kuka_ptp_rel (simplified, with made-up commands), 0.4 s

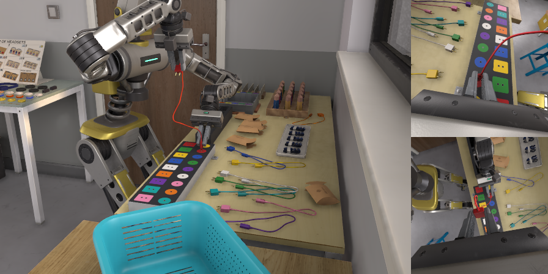R joints 113 48 -73 117 -51 94 -25, 303 -106 1094, -8 33 -94, 97 24 0, 22. L joints 50 39 -75 125 -126 51 6, 346 -33 818, 19 -71 -68, -97 -26 0, 11. Torso joints 332. Base. Camera 1025 -1172 1320, -47 81 -34, 86 50 0

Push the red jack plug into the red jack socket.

R: PTP_REL {A1 -0.02, A2 -0.02, A3 -0.01, A4 -0.07, A5 -0.01, A6 0.03, A7 -0.05}
R: GRIP(0.0)
L: PTP_REL {A1 -0.34, A2 0.04, A3 -0.20, A4 -0.44, A5 -0.15, A6 -0.48, A7 -0.42}
L: GRIP(0.0)
